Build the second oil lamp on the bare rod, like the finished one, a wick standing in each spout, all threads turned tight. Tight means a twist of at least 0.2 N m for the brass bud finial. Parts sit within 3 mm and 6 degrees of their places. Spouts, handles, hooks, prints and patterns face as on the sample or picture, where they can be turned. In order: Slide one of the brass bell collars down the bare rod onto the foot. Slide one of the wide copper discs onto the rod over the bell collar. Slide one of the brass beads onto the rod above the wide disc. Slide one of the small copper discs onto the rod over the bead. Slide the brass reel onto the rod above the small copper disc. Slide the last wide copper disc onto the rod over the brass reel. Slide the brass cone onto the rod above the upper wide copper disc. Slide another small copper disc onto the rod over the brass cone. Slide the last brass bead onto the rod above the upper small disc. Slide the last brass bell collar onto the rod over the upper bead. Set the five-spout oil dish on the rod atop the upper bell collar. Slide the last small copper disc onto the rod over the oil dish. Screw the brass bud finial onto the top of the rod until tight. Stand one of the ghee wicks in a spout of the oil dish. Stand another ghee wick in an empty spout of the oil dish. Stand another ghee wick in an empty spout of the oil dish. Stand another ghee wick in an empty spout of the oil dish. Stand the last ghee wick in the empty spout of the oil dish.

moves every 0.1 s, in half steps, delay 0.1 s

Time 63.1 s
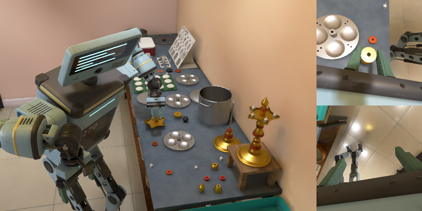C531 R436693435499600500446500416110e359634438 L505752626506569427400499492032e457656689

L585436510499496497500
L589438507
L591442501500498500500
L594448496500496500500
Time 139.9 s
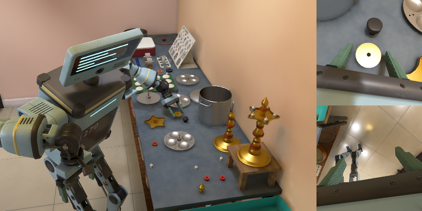C531 R436693436499600500445500416110e359635439 L537780673549568446426500433072e448698691

L500500500
L500500500500500500460
L500500500500500500460
L500500500500500500460
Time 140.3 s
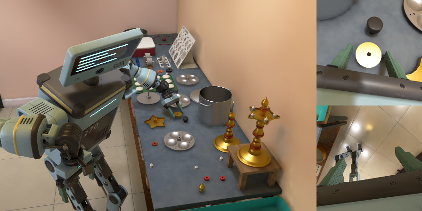C531 R436693436499600500445500416110e359635439 L537780673549568446426500433056e448698691

L500500500500500500490
L500496500500500500490
L500476500500500500490
L502450496e485468504
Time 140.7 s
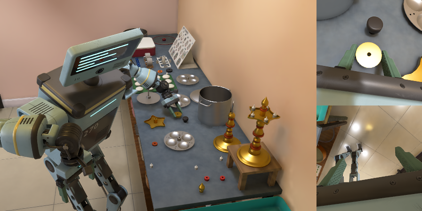C531 R436693436499600500445500416110e359635439 L537778673549568446426500433053e448697691

L508428482e482456505
L516412463e490442507
L524414445e506436507
L530420432
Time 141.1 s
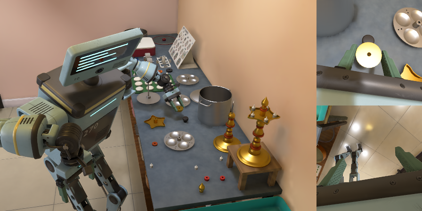C531 R436693436499600500445500416110e359635439 L540761666549569446426500433053e447685692

L534424428499500497500
L534426428
L536426429
L540428430
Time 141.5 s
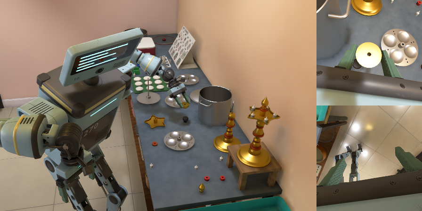C531 R436693436499600500445500416110e359635439 L546747652549568446426501433053e451674693

L547432433
L553434434
L562436435
L569440439
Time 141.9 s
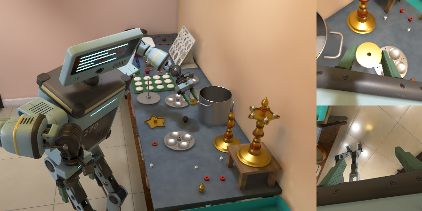C531 R436693436499600500445500416110e359635439 L559731635549569446426500433053e467660690

L575444444e572486482
L581448446e572502482
L584452448
L587456451
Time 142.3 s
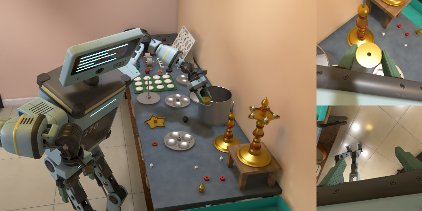C531 R436693436499600500445500416110e359635439 L576721623548569446425500433053e484660685

L586458455
L580462459
L563468467
L541476477
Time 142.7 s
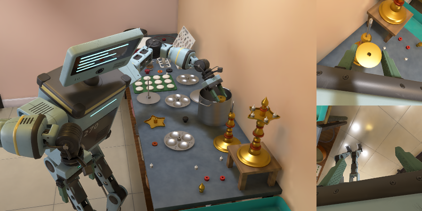C531 R436693436499600500445500416110e359635439 L593714614548569446426500433053e499669680

L520486489
hold
L500496500
hold
L499494497498500499500
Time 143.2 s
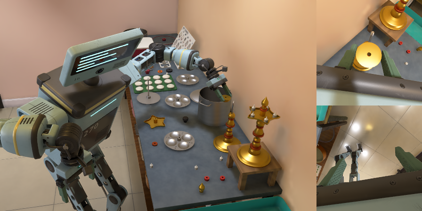C531 R436693436499600500445500416110e359635439 L596712612549569446426500433053e501672679

L502482496
L505468494497500497500
L511460485
L517462477497500497500
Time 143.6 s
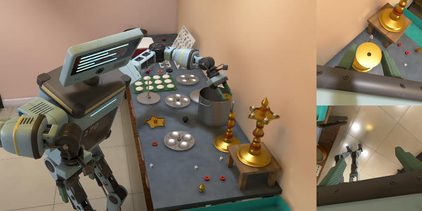C531 R436693436499600500445500416110e359635439 L597708611550567445426501433053e502673678

L526474470495500496500
L530490467
L526498470
L519500478498498499500
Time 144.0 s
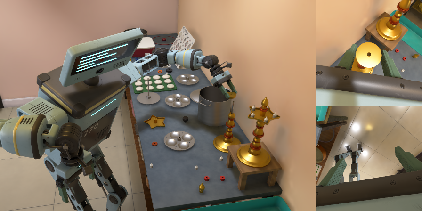C531 R436693436499600500445500416110e359635439 L602703606551565444426500433053e508679675

L509502489
L502504496499500497500
L500508500
L497512501
